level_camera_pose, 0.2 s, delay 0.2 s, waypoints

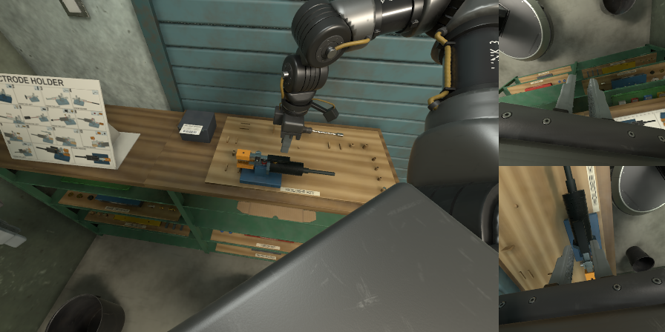R 102 417 407, -5 100 0, -14 0 -99, 26. L -467 401 140, 0 100 0, -81 0 59, 20. Base. Head -30 52. Camera 595, 0 79 62, 100 0 0
R525604352495600500486500401026 L383600285500600500419500559020 B500500500 E500500

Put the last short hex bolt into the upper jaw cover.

R525603352495600501486500401026 L383600285500600500419500558020
